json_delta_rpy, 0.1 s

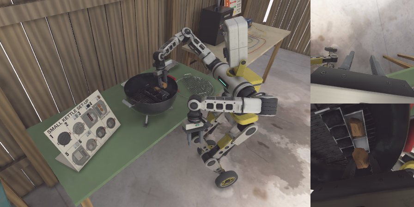R 429 -231 964, -12 23 -97, -89 -46 0, 39. L 460 345 1009, 0 31 -95, 100 0 0, 47. Base. Camera 824 880 1773, -22 -73 -64, -96 29 0

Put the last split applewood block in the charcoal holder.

{"right": {"position": {"x": -0.5, "y": 1.1, "z": -11.1}, "grip": 0.26}}
